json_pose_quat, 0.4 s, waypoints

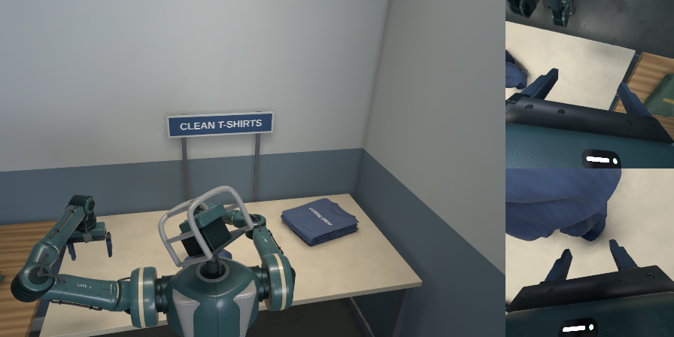R 573 19 894, 5 1 -100, 5 100 1, 70. L 266 400 1126, 0 0 -100, 0 100 0, 110. Base. Camera -892 84 2045, 87 -19 -46, -19 -98 3
{"right": {"position": [0.573, 0.019, 0.894], "rotation": [0.026, 0.024, 0.999, 0.003], "gripper": 0.070}, "left": {"position": [0.266, 0.400, 1.126], "rotation": [0.000, 0.000, 1.000, 0.000], "gripper": 0.110}, "base": [0.000, 0.000, 0.000]}

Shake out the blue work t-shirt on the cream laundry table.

{"right": {"position": [0.585, 0.019, 0.868], "rotation": [0.029, 0.024, 0.999, 0.004]}}
